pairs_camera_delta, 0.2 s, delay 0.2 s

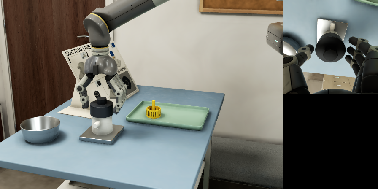R -140 33 1286, 0 95 30, 98 6 -17, 94, tips 0 -60 176, 30 57 178, 0 57 178, -30 58 178. Base. Camera 1394, 1 -95 -31

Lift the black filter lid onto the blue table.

position x=+0 y=+0 z=+0 rotation rx=+0.0 ry=-0.5 rz=-0.2 grip=-21 thumb thumb_x=+0 thumb_y=+12 thumb_z=+0 index index_x=+0 index_y=-11 index_z=+0 middle middle_x=+0 middle_y=-12 middle_z=+0 ring ring_x=+0 ring_y=-11 ring_z=+0 | base forward=+0 left=+0 turn_left=+0.0
